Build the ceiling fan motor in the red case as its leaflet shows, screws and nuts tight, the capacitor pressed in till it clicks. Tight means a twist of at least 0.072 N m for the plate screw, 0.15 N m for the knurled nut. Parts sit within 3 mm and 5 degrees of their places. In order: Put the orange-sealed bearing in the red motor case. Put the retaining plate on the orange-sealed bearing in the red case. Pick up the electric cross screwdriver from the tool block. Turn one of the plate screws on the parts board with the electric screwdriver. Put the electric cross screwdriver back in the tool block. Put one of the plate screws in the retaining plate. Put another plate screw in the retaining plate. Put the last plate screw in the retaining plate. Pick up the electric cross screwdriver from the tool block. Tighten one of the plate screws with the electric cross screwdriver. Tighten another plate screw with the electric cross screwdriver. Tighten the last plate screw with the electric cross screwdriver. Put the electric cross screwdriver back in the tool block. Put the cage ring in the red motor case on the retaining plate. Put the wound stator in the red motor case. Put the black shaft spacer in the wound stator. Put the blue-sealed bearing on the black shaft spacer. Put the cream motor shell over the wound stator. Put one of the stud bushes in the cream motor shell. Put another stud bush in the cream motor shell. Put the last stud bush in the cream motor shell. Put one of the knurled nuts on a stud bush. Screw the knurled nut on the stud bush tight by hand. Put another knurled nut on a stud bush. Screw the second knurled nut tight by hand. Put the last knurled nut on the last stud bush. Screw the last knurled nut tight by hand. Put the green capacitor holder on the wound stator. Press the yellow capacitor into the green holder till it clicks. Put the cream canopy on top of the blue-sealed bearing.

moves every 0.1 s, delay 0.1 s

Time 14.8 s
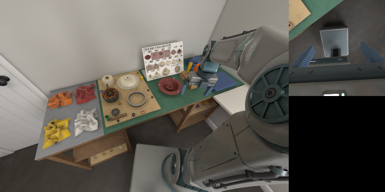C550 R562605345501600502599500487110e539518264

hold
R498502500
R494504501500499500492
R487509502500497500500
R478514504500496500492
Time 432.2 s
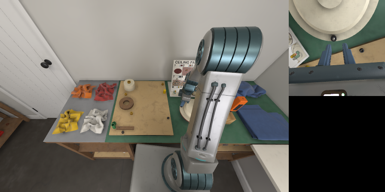C550 R564652361502600499471500404026e541529306

R483504488500484500500
R483504489500484500500
R483504488499483500500
R484503488499483500500
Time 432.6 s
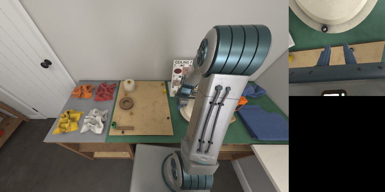C550 R557653356502600500495500400030e540527303

R483503487500483500500
R483503487500483500500
R484502488500483500500
R485502489500484501500
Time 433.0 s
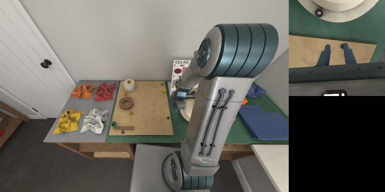C550 R549655351502600500521499402030e538526300

R485504489500484501500
R486507489500484500500
R488512491500483500500
R491517494500483500500
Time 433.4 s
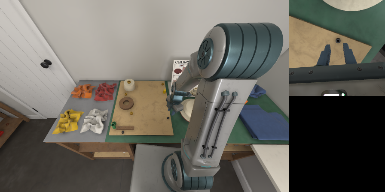C550 R543657347502600501543500410030e538525298

R495520497499485500500
R498521499500487500500
R499519499500492500500
R500516499
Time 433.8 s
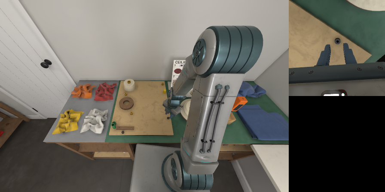C550 R541666345502600501562499421030e538528305

R500511500
R501506501
R501502500
hold
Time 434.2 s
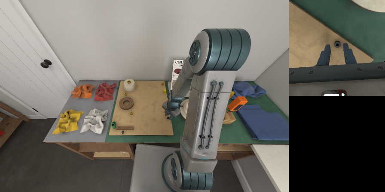C550 R541670345502600500562499422030e538531310

hold
R500501500
R501502500500500500497
R501504500
R500505500
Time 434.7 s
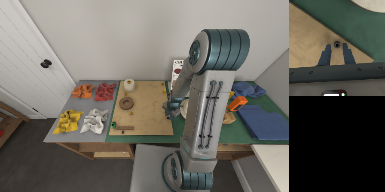C550 R541670345502600500562499422027e538531310

R500506499
R500507499
R501506500
R500503501500500500503
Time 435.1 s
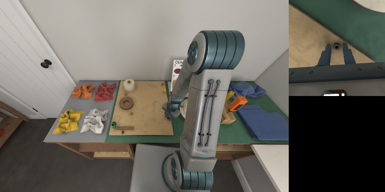C550 R541673345502600500562499422027e539532313

R500501500
R500500499500500500495
hold
hold
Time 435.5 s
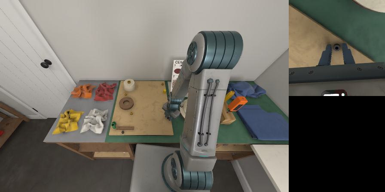C550 R541674345502600500562499422025e539533314

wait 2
R500500500500500500496
hold
R500500500500500500496
hold
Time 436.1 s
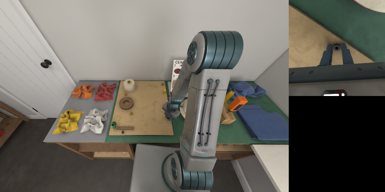C550 R541674345502600500562499422021e539533314

R500500500500500500496
hold
R500500500500500500496
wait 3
R500497500
R500493500
